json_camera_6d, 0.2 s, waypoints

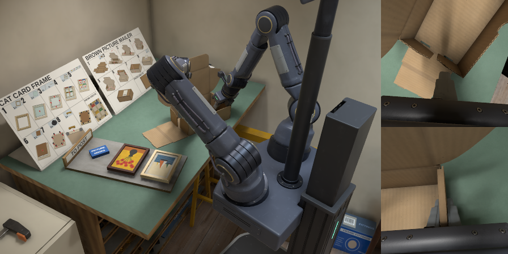R 128 -100 1678, -31 44 85, 81 -34 47, 9. L -40 -52 1488, 1 81 59, 89 26 -37, 0. Base. Camera 1803, 0 -81 -58
{"right": {"position": [0.128, -0.100, 1.678], "rotation": [-0.492, -0.833, 0.252, 0.814, -0.339, 0.471], "gripper": 0.009}, "left": {"position": [-0.040, -0.052, 1.488], "rotation": [0.452, -0.525, 0.721, 0.892, 0.261, -0.369], "gripper": 0.000}, "base": [0.000, 0.000, 0.000]}

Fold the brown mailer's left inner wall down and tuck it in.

{"right": {"position": [0.127, -0.096, 1.682], "rotation": [-0.490, -0.838, 0.240, 0.813, -0.340, 0.472], "gripper": 0.008}, "left": {"position": [-0.066, -0.042, 1.476], "rotation": [0.182, -0.578, 0.795, 0.983, 0.102, -0.150], "gripper": 0.000}, "base": [0.000, 0.000, 0.000]}
